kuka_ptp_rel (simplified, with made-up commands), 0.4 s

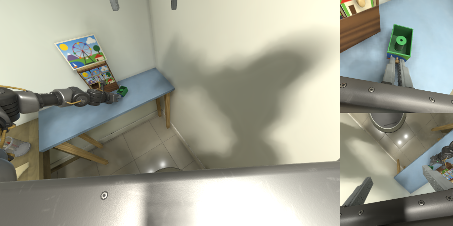R joints 163 -13 -136 75 -28 83 -163, 441 30 570, 0 0 -100, 0 100 0, 110. L joints 80 45 -120 81 -7 -14 -79, 689 333 26, 67 -25 -70, -35 -94 0, 8. Torso joints 703. Base. Camera 120 -4 638, 55 -3 -84, -6 -100 0

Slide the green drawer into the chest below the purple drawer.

R: PTP_REL {A1 0.10, A2 0.06, A3 0.09, A4 0.14, A5 -0.04, A6 -0.05, A7 0.04}
L: PTP_REL {A1 1.92, A2 1.80, A3 0.72, A4 4.00, A5 -2.58, A6 -3.48, A7 2.15}
L: GRIP(5.3)
